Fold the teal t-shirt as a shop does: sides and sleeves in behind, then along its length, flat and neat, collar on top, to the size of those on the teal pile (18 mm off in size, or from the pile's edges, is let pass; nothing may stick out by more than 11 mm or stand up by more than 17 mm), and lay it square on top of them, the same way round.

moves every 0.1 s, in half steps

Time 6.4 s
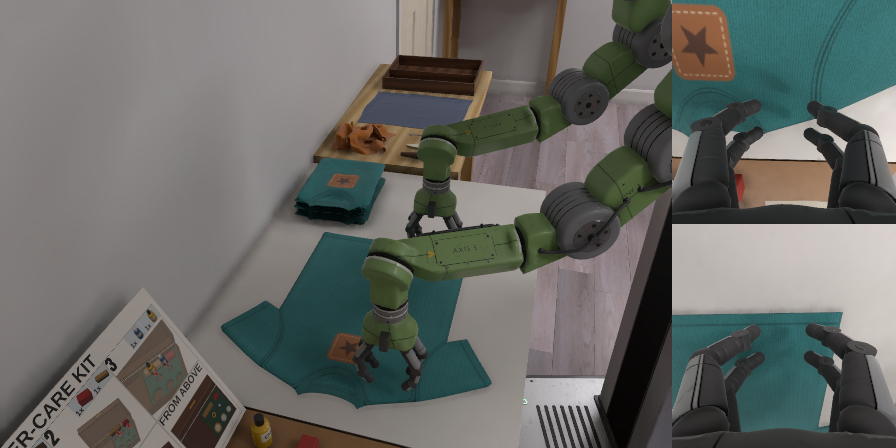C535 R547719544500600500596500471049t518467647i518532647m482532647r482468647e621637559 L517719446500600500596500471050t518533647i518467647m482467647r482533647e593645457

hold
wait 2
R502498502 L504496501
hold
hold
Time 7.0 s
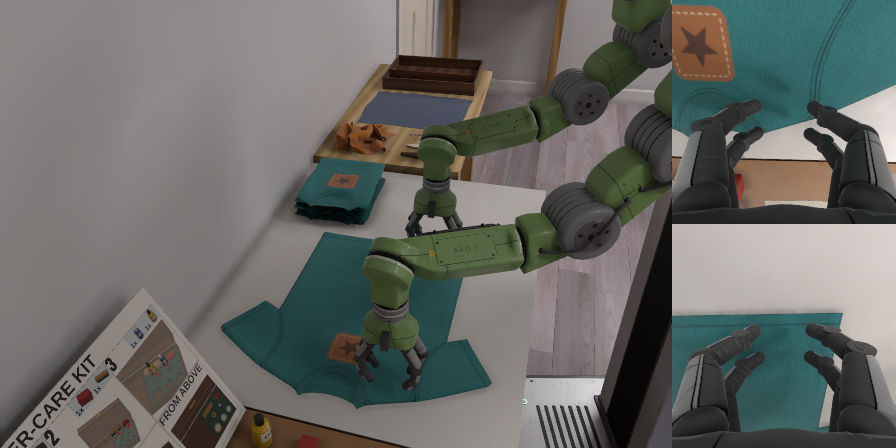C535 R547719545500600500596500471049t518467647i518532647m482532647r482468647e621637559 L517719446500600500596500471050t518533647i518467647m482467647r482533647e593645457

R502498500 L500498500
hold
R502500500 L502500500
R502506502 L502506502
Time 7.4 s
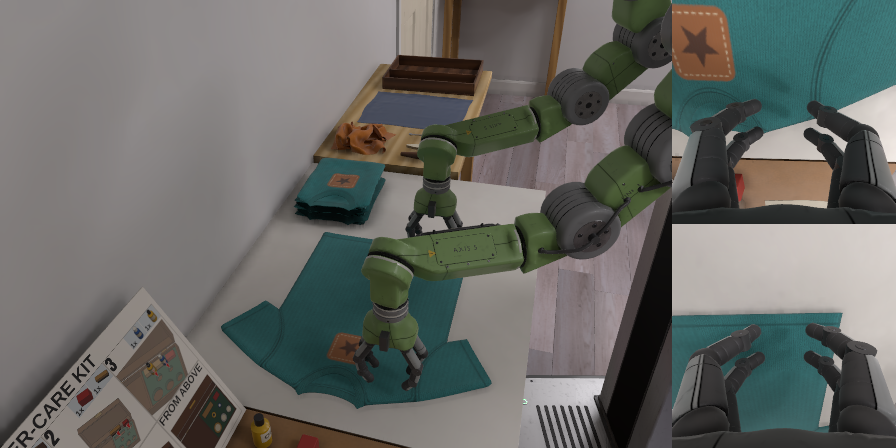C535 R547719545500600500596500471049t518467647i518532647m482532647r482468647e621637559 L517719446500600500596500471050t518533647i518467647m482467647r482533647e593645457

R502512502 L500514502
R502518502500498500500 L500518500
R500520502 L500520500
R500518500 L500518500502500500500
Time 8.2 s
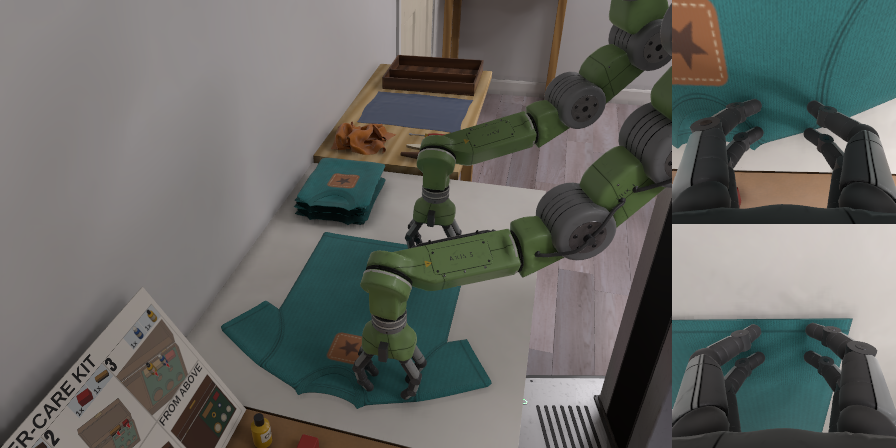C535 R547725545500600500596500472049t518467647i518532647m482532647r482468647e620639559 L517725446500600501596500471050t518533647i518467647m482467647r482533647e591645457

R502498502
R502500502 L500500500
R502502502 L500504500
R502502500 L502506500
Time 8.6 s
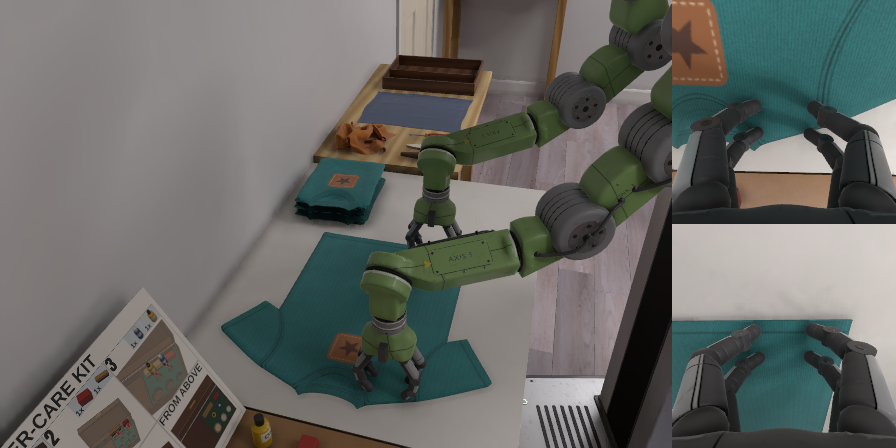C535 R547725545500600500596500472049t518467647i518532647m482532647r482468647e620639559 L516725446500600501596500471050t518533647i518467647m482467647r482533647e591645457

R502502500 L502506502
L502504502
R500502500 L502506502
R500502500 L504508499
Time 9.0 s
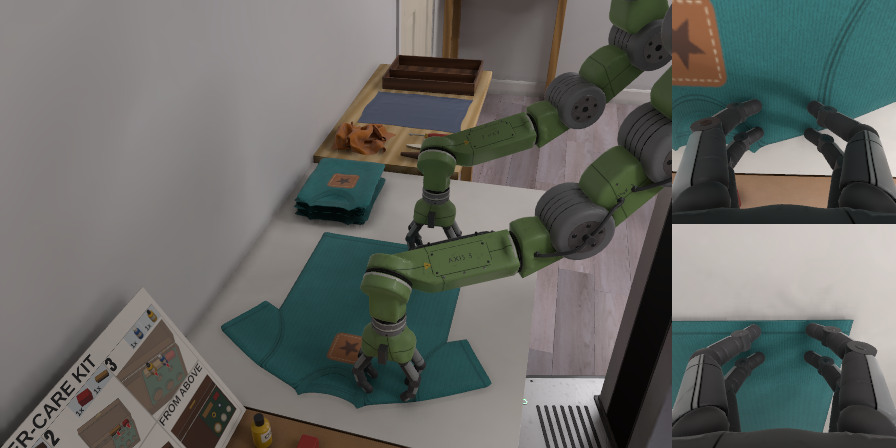C535 R547726545500600500596500472049t518467647i518532647m482532647r482468647e620639559 L516726446500600500596500471050t518533647i518467647m482467647r482533647e590645457

hold
R500502502
R500504500
L504506501
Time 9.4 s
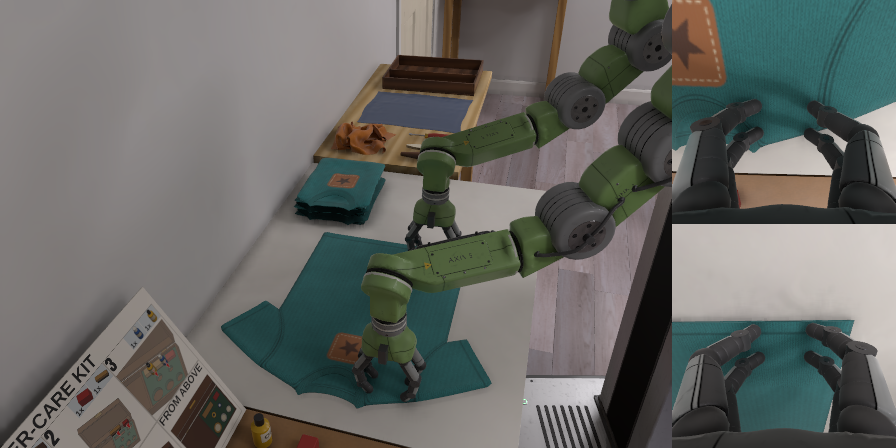C535 R547726545500600500596500472049t518467647i518533647m482533647r482468647e619639559 L516726446500600500596500471050t518533647i518467647m482467647r482533647e590645457

Ri500501500m500501500r500499500 Li500500499r500499500
hold
Lm500500499
Lr500500499
Ri500501500
Li500500501
R504504501 Lm500500501
Rr500498500 Lr500500501
Ri500501500m500501500
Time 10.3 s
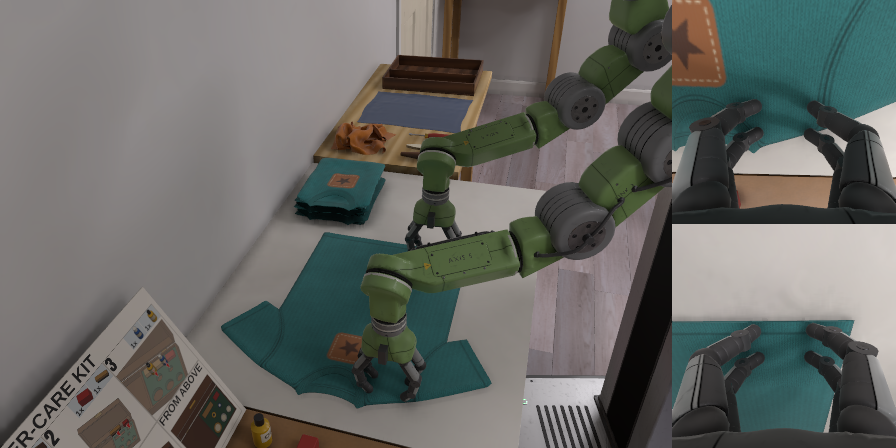C535 R547726545500600500596500472050t518467647i518533646m482533647r482467647e619640559 L516726446500600501596500471050t518533647i518467646m482467646r482533646e590645457

Rt500501500i500501500m500500499r500500499 Lt500499500
Rt500504499i500495499m500495499r500505499 L504508499t500498500i500502500m500502500r500498500
R502504500t500510498i500486497m500486497r500514497 Lt500490498i500514497m500513497r500487497
R502504500t500516496i500478494m500478494r500522494 L504506501t500483496i500524494m500524494r500476494
R502504500t500514497i500480495m500480495r500520495 Lt500481494i500526492m500526492r500475492
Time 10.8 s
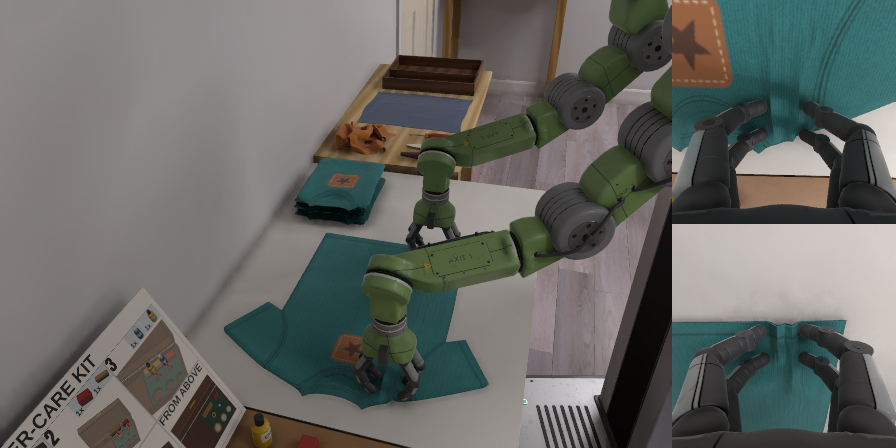C535 R547726545500600500596500472029t518476645i518521644m482521644r482478644e619640559 L517727446500600501596500471031t518524645i518478644m482477644r482523644e590645457

Ri500490498m500490498r500510498 L502504500t500489498i500514497m500514497r500486497
R504502501t500502501i500499502m500499502r500501502 L500502500t500496501i500503501m500503501r500497501
R504502501i500503503m500503503r500497503 L502502500t500501503i500496504m500497504r500503504
Rt500499502i500504503m500504503r500497503 L504504501i500496503m500497503r500503503
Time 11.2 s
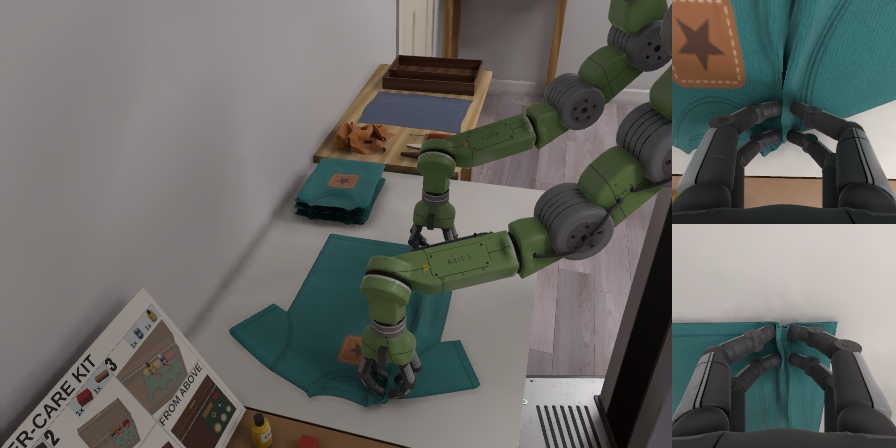C535 R547727545499600500596501472013t518484644i518513643m482513643r482487643e619640559 L516727446500600501596500471008t518513643i518490643m482489642r482511643e590645457

R502504502i500503502r500497502 Lt500502502i500497502m500497502r500503502
Rt500499502i500503502m500503502 L502508502i500497502m500497502r500503502
Rr500498501 Lt500503502i500497502m500496502
L504506501i500496502r500503502
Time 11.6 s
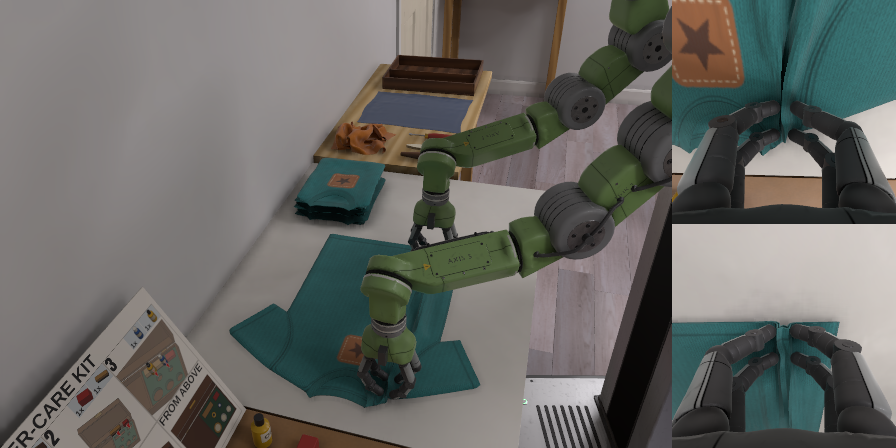C535 R547726545499600500596501472014t518484645i518515645m482515645r482485645e619640559 L516727446500600501596500471011t518514644i518487645m482487644r482514645e590644457

Rt500497501i500504501m500503501r500497501 Lt500504502i500495502m500495502r500504502
Rt500492501i500508501m500508501r500492501 Lt500509502i500491502m500490502r500509502
Rt500488502i500513502m500512502r500488502 Lt500513502i500486502m500486502r500514502
Rt500488501i500513501m500513501r500488501 L504506501t500514502i500486502m500486502r500514502
R504506499t500490501i500512502m500512501r500489501 Lt500512501i500486501m500487501r500513501
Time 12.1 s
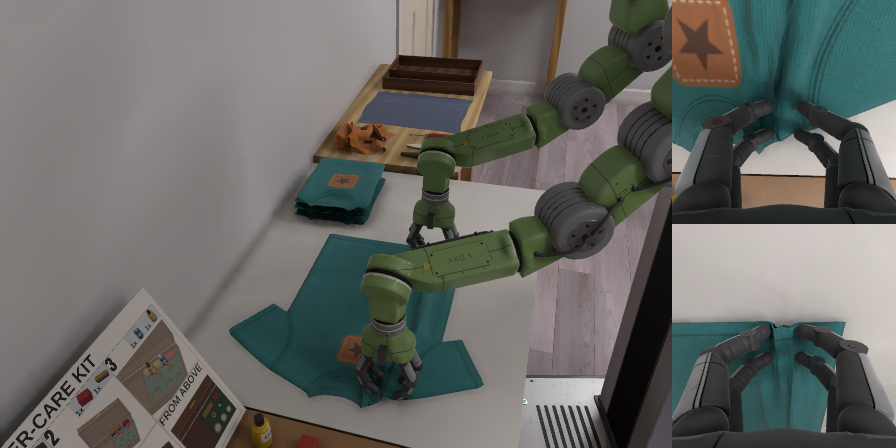C535 R547726545499600500596501472031t518476646i518523645m482523646r482477646e619640559 L516726446500600501596500471030t518524646i518478646m482478646r482522646e590644457

R506506499t500492500i500510501m500510501r500491501 Lt500509501i500489501m500489501r500511501
R504504501t500494500i500508501m500508501r500492501 L506506499t500507501i500491501m500491501r500509501
Ri500506501r500495501 Li500494501m500494501r500505501
Rt500504499i500495499m500495499r500506499 L504506501t500497499i500505499m500504499r500495499
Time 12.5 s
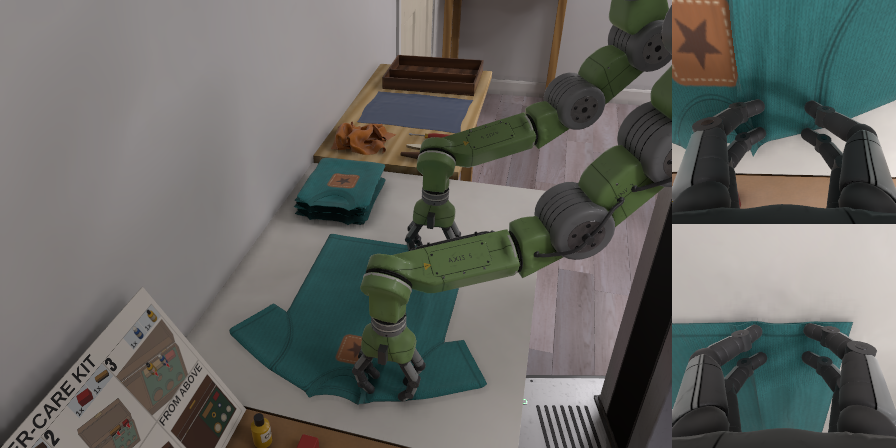C535 R547726545499600500596500472046t518468646i518530646m482530646r482470646e619640559 L516726446500600501596500471045t518531647i518470646m482470646r482530646e590644457

Rt500518495i500475493m500476493r500524492 L504506501t500485496i500521494m500521495r500479494
Rt500531489i500459482m500460482r500540481 Lt500474491i500536486m500535487r500464486
Rt500532486i500457477m500458477r500542477 Lt500473489i500537483m500537483r500463482
R502500500t500520493i500475488m500475488r500525488 Lt500482494i500523490m500523490r500477490
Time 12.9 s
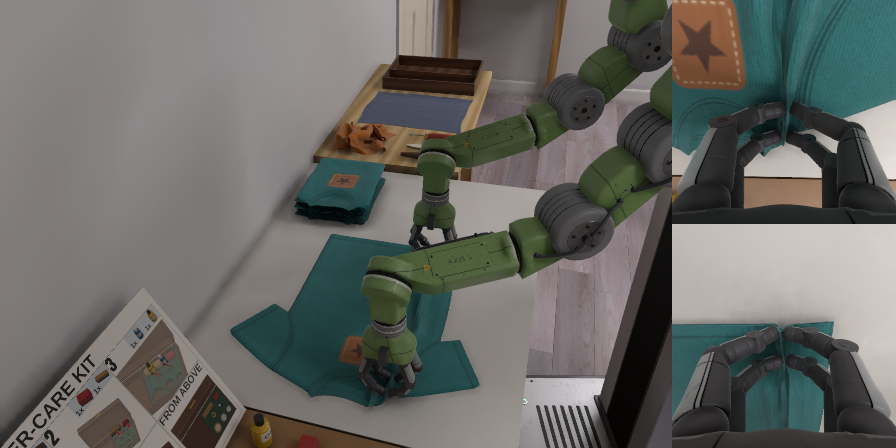C535 R547727545500600500596500472001t518488640i518506638m482508639r482492639e619640559 L517727446500600501596500471001t518512641i518494639m482491640r482508640e590645457

R502502500t500511498i500486496m500483494r500517495 L502500500t500493499i500508499m500512497r500488497
Rt500505501i500493500m500490499r500509499 L502502500t500497501i500503501m500506500r500494500
Rt500502501i500497501m500494500r500505500 L502504502t500499502i500501502m500503501r500497501
R502504502t500501501i500499501m500497500r500503500 Lt500501501i500498502m500501501r500499501
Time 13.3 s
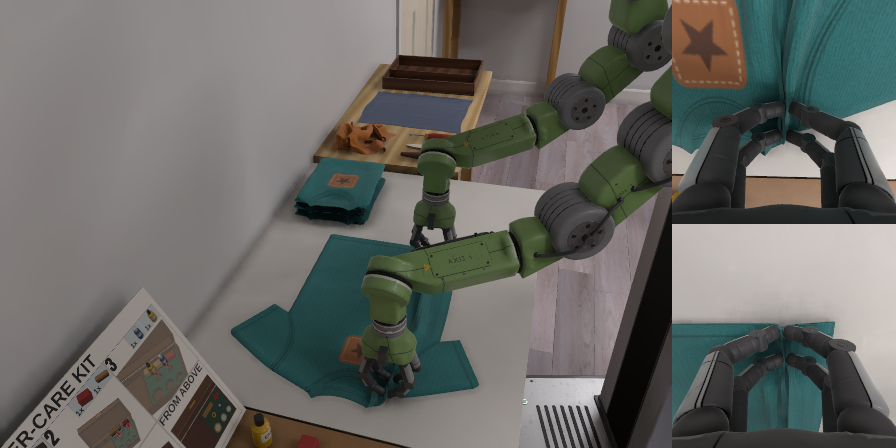C535 R547727545499600500596501472002t518488644i518507642m482509643r482491643e619640559 L516727446500600501596500471002t519511643i518493642m482491643r482509643e590644457

Rt500500501i500501502m500499501r500502501 Lt500502502i500497503m500499502r500500502
Rt500499501i500502502m500500501r500500501 L502508500t500503501i500496502m500498501r500502501
Rt500494502i500507503m500506502r500494502 Lt500507502i500492503m500493502r500507502
Rt500489502i500513502m500512502r500488502 L504506499t500510503i500487503m500488503r500512503
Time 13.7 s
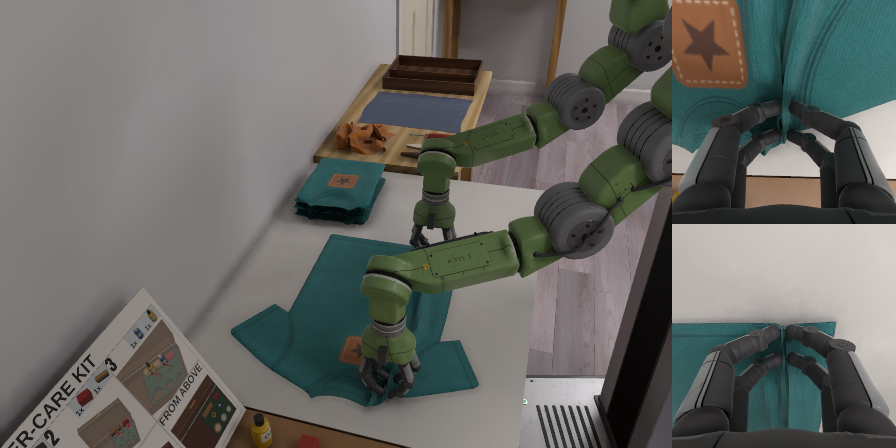C535 R547727545499600500596501472005t518488644i518509644m482510644r482490644e619640559 L516727446500600501596500471007t519513644i518490644m482490644r482511644e590644457

Rt500489502i500514502m500513502r500486502 Lt500511503i500487503m500487503r500512503
R504506499t500489502i500514502m500513502r500487502 Lt500510502i500487502m500487502r500512502
Rt500492502i500511502m500511502r500490502 Lt500509502i500489502m500489502r500510502
Rt500493502i500509502m500509502r500492502 Lt500507502i500491502m500491502r500509501
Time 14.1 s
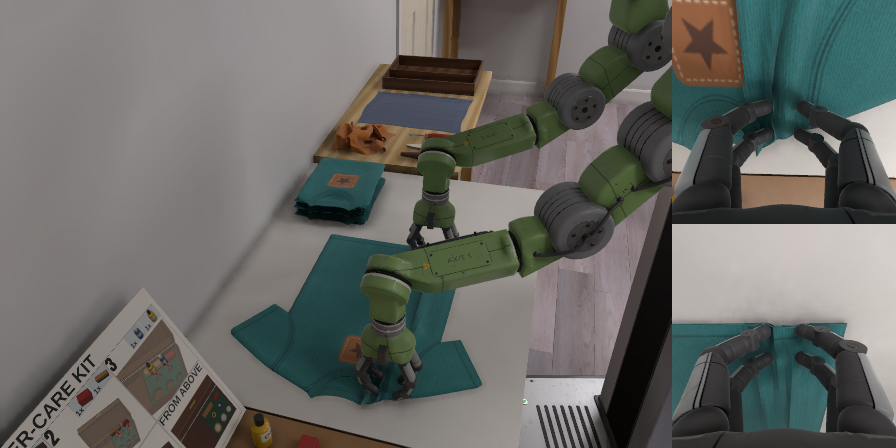C535 R547726545499600500596501472028t518477646i518522646m482522646r482477646e619640559 L516726446500600501596500471028t519522646i518478646m482478646r482521646e590644457

R504506501 L506508501r500505501
Rt500504499i500496499m500495499r500505499 Lt500498499i500505499m500504499r500495499
Rt500516495i500480494m500479493r500522493 Lt500486495i500520493m500520493r500478493
R504506501t500526489i500466485m500465484r500535484 Lt500477491i500533485m500533486r500466485
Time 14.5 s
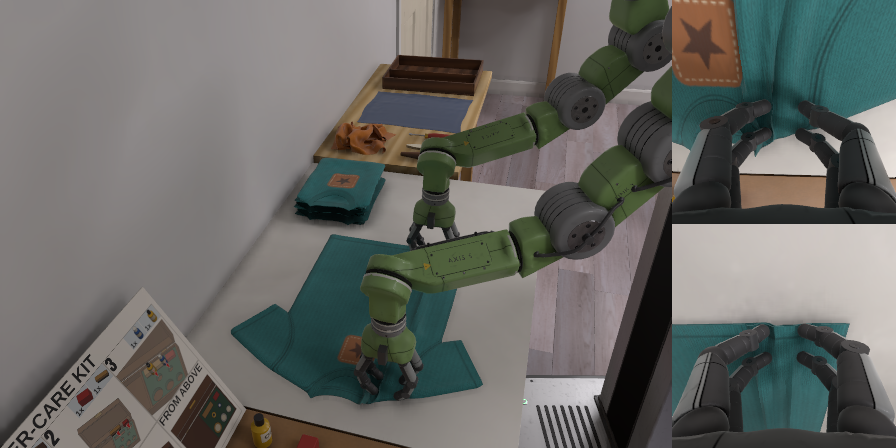C535 R547726545499600500596501472024t518480645i518520645m482519645r482481645e619640559 L516727446500600501596500471023t519520645i518481645m482481645r482518645e590644457

Rt500525488i500465482m500465482r500535481 L504506501t500476489i500533483m500533483r500467482
Rt500515494i500479490m500477489r500523489 Lt500483493i500523488m500525487r500475487
R502500500t500509498i500488496m500486495r500514495 Lt500490497i500515494m500517493r500483493
R502502500t500504500i500494499m500492498r500508498 L504502501t500495500i500508499m500510498r500490498
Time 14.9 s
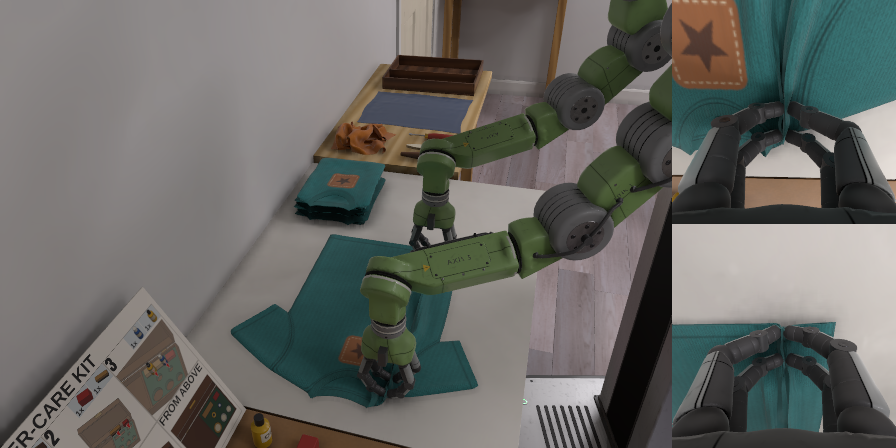C535 R547727545500600500596500472001t518490643i518508642m482509642r482491643e619640559 L516727446500600501596500471001t519510642i518493641m482491642r482508642e590645457

Rt500503500i500496500m500494499r500505499 Lt500498500i500504500m500506499r500494499
R502504502t500501501i500499501m500497500r500503500 L502506502t500500501i500502501m500503500r500496500
R502506502t500500501i500501502m500499501r500501501 Lt500501501i500500501m500501500r500498500
Rt500499501i500501501m500500501r500500501 Li500499501m500500501r500499500
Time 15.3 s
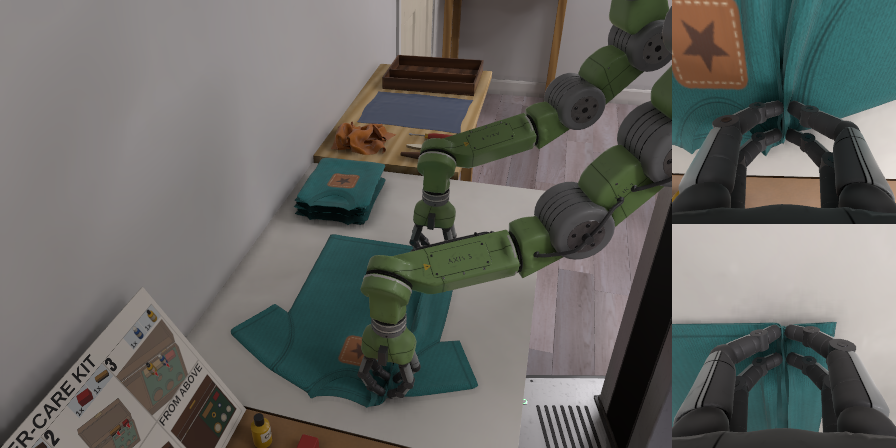C535 R547727545499600500596501472003t518490644i518509644m482510644r482490644e619640559 L516727446500600501596500471003t519511644i518492643m482490644r482509644e590644457

Rt500496501i500504501m500503501r500497501 L504506499t500504502i500495502m500497502r500503502
Rt500494502i500507502m500506502r500494502 Lt500506503i500492503m500493503r500507503
R504506501t500493502i500508503m500507502r500493502 Lt500507503i500491503m500492503r500508503
R504504501t500493502i500508503m500507502r500492502 L504506501t500507503i500492503m500492503r500508502
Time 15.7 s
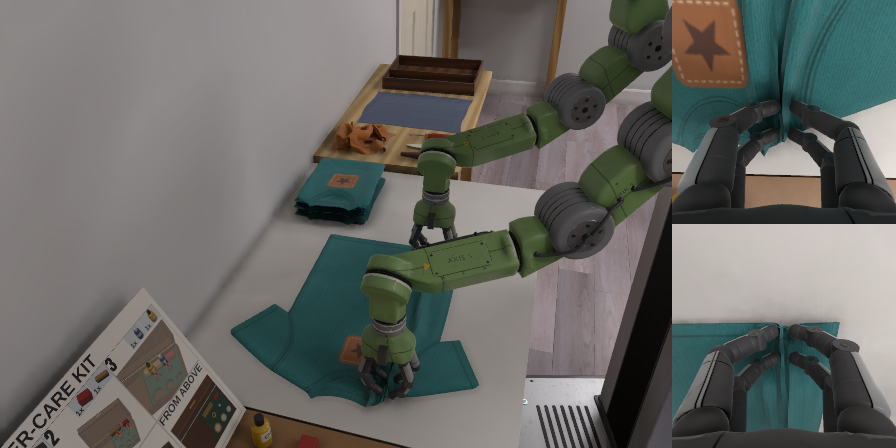C535 R547726545499600500596501472012t518486645i518514645m482514645r482486646e619640559 L516727446500600501596500471011t519514645i518486645m482487645r482513646e590644457

Rt500496502i500505502m500505502r500495502 Lt500505502
Rt500501500i500499500m500498500r500503500
Rt500508498i500490497m500489497r500512497 L506506501t500503502r500503501
Rt500513495i500482493m500481492r500519492 Lt500501501i500499501m500499501r500500501
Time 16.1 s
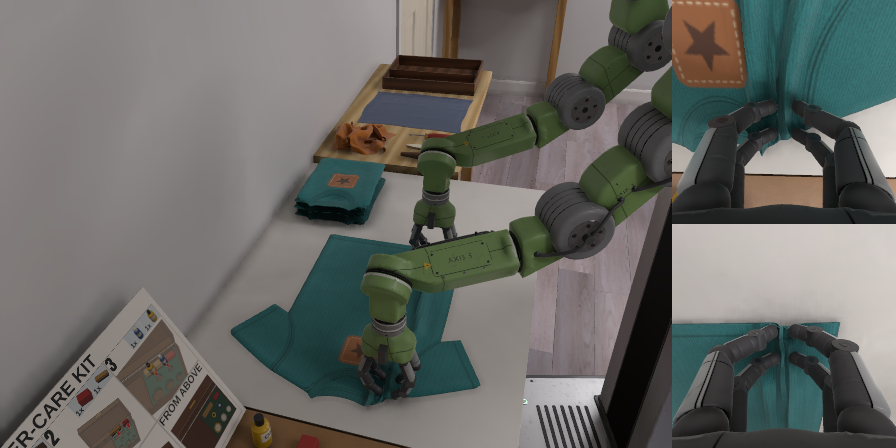C535 R547726545499600500596501472006t518488645i518511644m482511645r482490645e619640559 L516726446500600501596500471015t519516647i518484646m482484646r482517647e590644457

Ri500483493m500483493r500517493 Lt500496499i500506498m500506498r500493498
R502504500t500506498i500491497m500490496r500510496 Lt500492497i500512496m500511496r500487496
Rt500503499i500496499m500494498r500506498 Lt500493498i500510497r500490497
Rt500504499i500494498m500493498r500508497 L502504500t500491497i500513495m500513495r500487495
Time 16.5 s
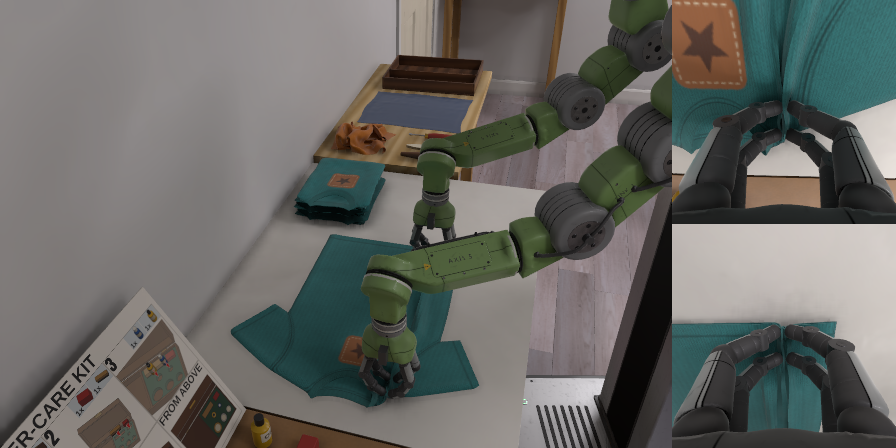C535 R547727545499600500596501472003t518489645i518509644m482510645r482491645e619640559 L516727446500600501596500471002t519510645i518492644m482491644r482509644e590645457

Lt500491496i500513494m500514494r500487494
Ri500495498m500493498r500507498 L502504500t500493497i500510496m500511496r500490496
Rt500503499i500496499m500494498r500506498 Lt500496499i500507498m500507498r500493498
Rt500502500i500497500m500496499r500505499 L502506502t500498500i500504499m500504499r500496499
Rt500501500i500499500m500497499r500503499 Lt500499501i500502500m500502500r500498500
Rt500506498i500492497m500490496r500510496 Lt500494498i500508497m500508497r500491497
Rt500512495i500484492m500482492r500518492 Lt500491496i500514494m500514494r500486494
Rt500520490i500473485m500472484r500528484 Lt500484492i500524487m500524487r500476487
Rt500524486i500468479m500467478r500534478 Lt500481490i500527484m500527484r500473484
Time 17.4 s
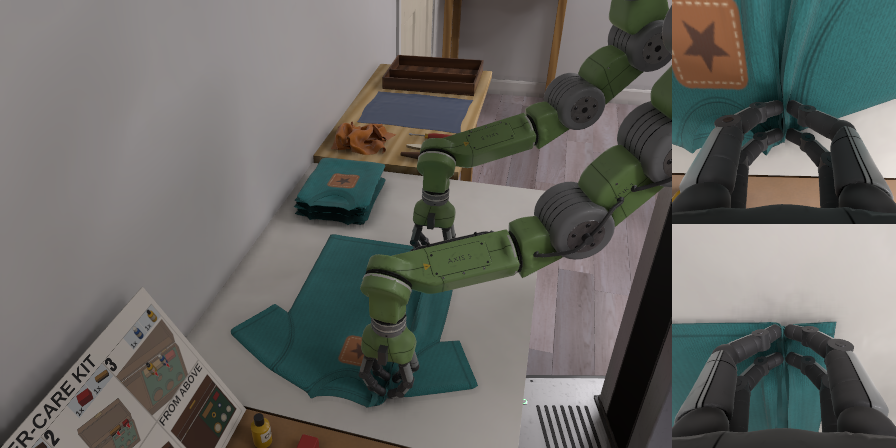C535 R547726545499600500596501472001t518491645i518508644m482509645r482492645e619640559 L516727446500600501596500471001t519509645i518492645m482492644r482509645e590644457

R504506499t500529482i500462472m500461471r500540471 L504506499t500473483i500538473m500537473r500462473
Rt500530480i500461470m500459469r500540469 Lt499471481i500540470m500539470r500460470
Ri500460470r500540469 Lm500540470r500459470
Li500540469
R504504501 Lt500471481
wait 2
R502498502 L502500502
R502490502 L502492502
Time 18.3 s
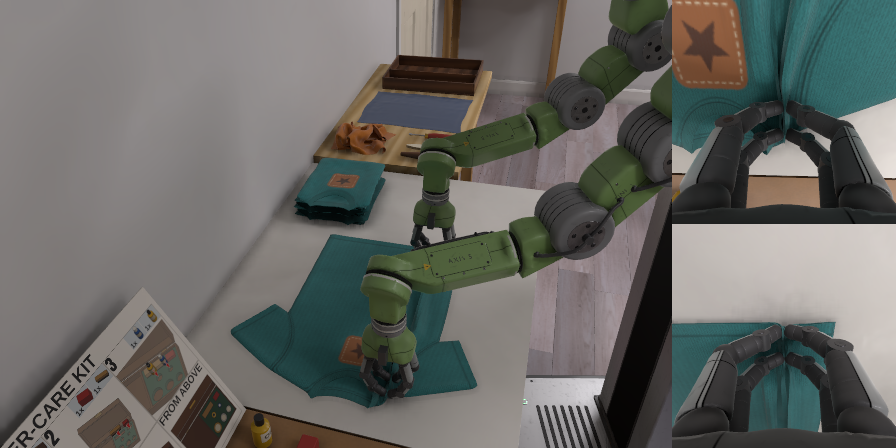C535 R547726545500600500596500472001t518491645i518508644m482508644r482492645e619640559 L516727446500600501596500471000t519508644i518492644m482492644r482509644e590644457

R500482500 L500482502
R496474501 L498476500
R496470503 L496472501
R497470505 L496468503
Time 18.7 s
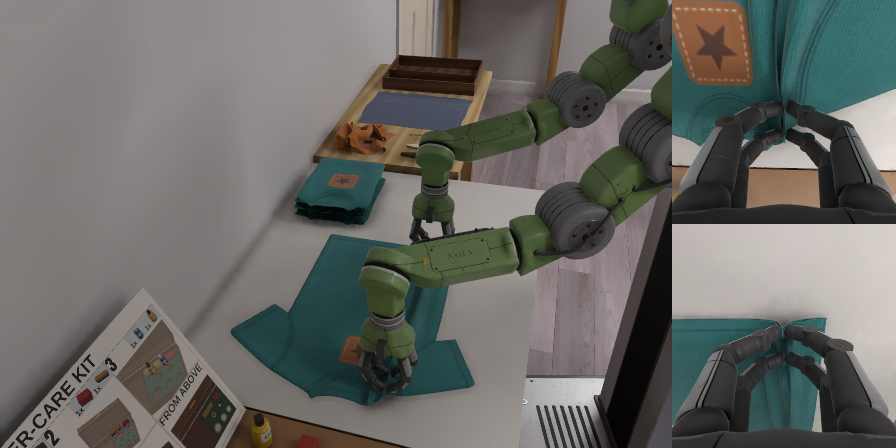C535 R546721545500600500596500472001t518491645i518508644m482508644r482493645e620638559 L516722446500600501596500471000t519508644i518492644m482492644r482509644e591644457

R494468503 L494466503
R492466503 L492464503
R488464504 L490464503
R486462504 L488462504
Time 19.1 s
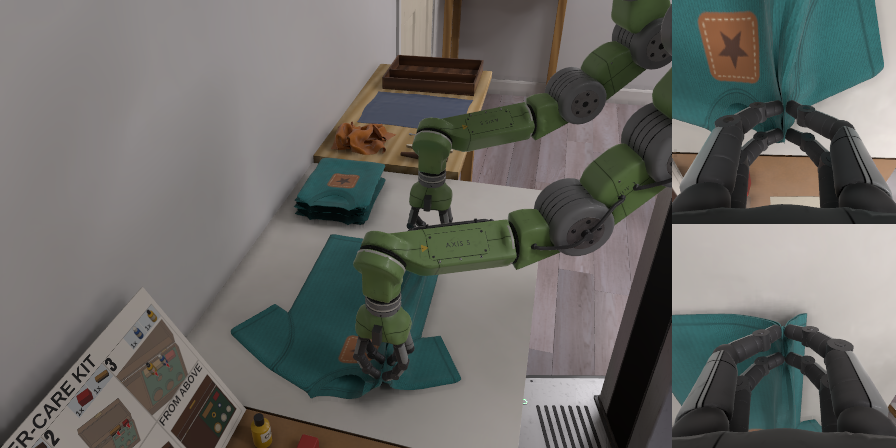C535 R544714546499600500596501472001t518491645i518508644m482508644r482493645e619636559 L514715447500600501596500471000t519508644i518492644m482492644r482509644e590643457

R485460506 L484458504
R485460506e482480499 L483458507
R483460507 L481458507
R477458508 L479458507
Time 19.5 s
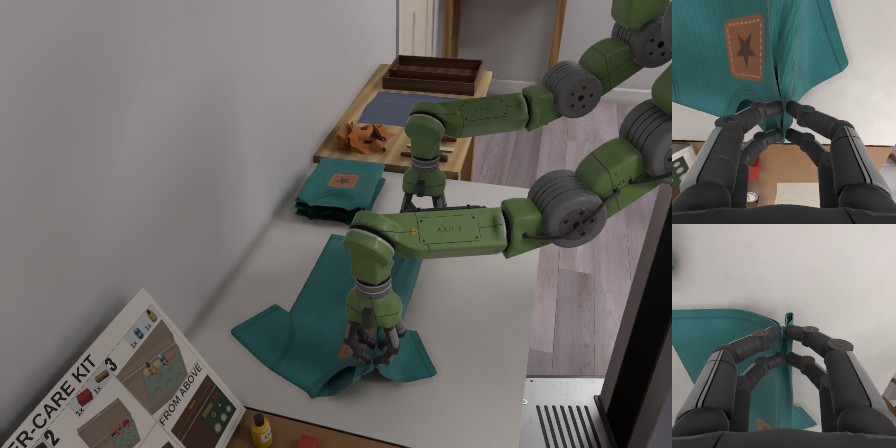C535 R540705547499600500596501472001t518491645i518508644m482508644r482493645e616632559 L509706448500600501596500471000t519508644i518492644m482492644r482509644e586638457

R477458510 L477458510
R473456510 L473456510
R471458510 L471456508
R471458510 L471458508
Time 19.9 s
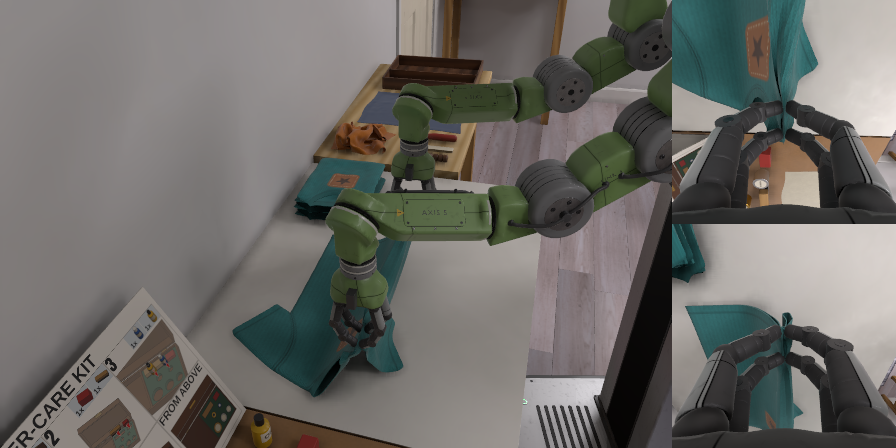C535 R534696549500600500596500472001t518491645i518508644m482508644r482493645e611629559 L503697450500600501596500471000t519508644i518492644m482492644r482509644e580633458

R471460510 L469458511
R469460511 L469460511
R469462511 L469462511
R469464511 L469462511
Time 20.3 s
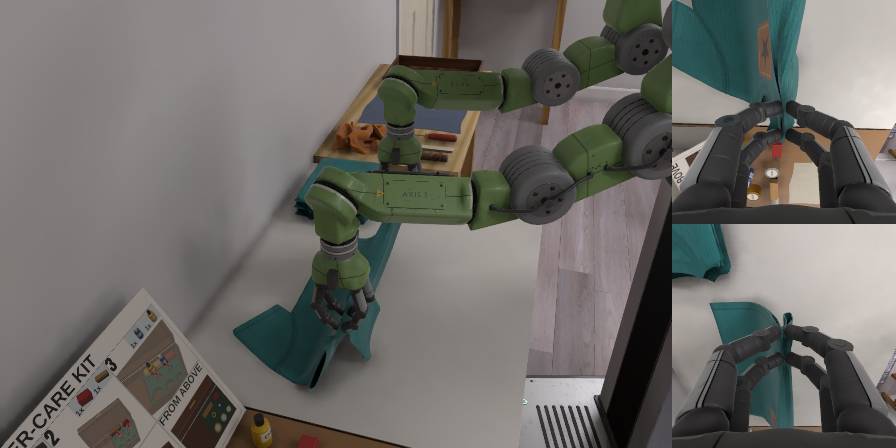C535 R527688551500600500596500472001t518491645i518508644m482508644r482493645e604625559 L496688452500600501596500471000t519508644i518492644m482492644r482509644e573627458

R470466513502500500500 L471464508
R471468510 L473468508
R473472510 L475472508
R477474510 L477474508
